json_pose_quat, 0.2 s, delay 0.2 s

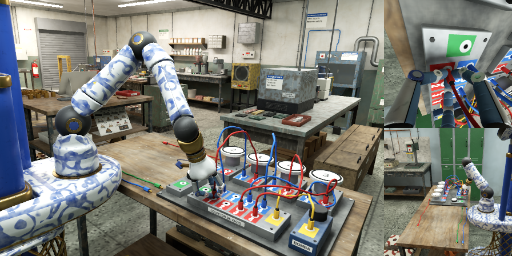R 308 -396 918, 36 -18 -92, 84 -37 40, 7, tips 0 -9 141, 8 11 143, -11 7 144. Base. Camera -363 -860 1363, 74 62 -26, 65 -76 3
{"arm": {"position": [0.308, -0.396, 0.918], "rotation": [0.177, 0.821, 0.534, 0.102], "gripper": 0.007, "thumb": [0.000, -0.009, 0.141], "index": [0.008, 0.011, 0.143], "middle": [-0.011, 0.007, 0.144]}, "base": [0.000, 0.000, 0.000]}

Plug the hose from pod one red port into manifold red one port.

{"arm": {"position": [0.309, -0.396, 0.919], "rotation": [0.170, 0.824, 0.531, 0.099], "gripper": 0.000, "thumb": [0.000, -0.002, 0.137], "index": [-0.003, 0.003, 0.137], "middle": [0.001, 0.000, 0.139]}}
